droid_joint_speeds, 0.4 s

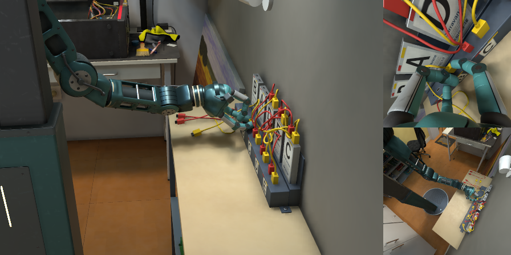R joints 70 17 54 -140 -34 -38, 196 -577 72, -3 -84 -54, 0 54 -84, 17, tips 0 15 119, 15 9 151, -15 9 151. Torso joints 719. Base. Camera -957 -283 688, 87 -10 -48, -11 -99 0

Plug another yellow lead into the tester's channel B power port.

[0.00, -0.01, 0.01, 0.00, 0.00, 0.00, 0.77, 0.000, 0.000, 0.000, 0.041, 0.024, 0.017, -0.041, 0.024, 0.017, 0.000, 0.000, 0.000, 0.000]
